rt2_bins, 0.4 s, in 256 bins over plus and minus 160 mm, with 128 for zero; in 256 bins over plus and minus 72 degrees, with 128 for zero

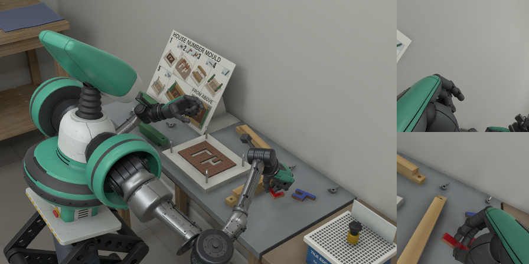R 523 -294 63, -2 22 -98, 99 -9 -4, 7, tips 15 34 125, 24 57 126, 6 56 125, -10 41 57, -21 41 52. L 468 47 191, 2 -100 1, -87 -2 -49, 34, tips 15 -13 124, 15 -81 126, 6 -43 75, -10 -40 66, -21 -39 59. Base. Camera -400 -1174 1089, 49 68 -55, 81 -59 0

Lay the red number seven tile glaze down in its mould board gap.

0 118 158 153 148 124 148 255 128 128 128 128 128 128 128 128 128 128 129 127 128 128 128 128 128 128 128 128 128 164 128 128 128 128 128 128 128 128 128 128 128 128 128 128 128 128 128 128
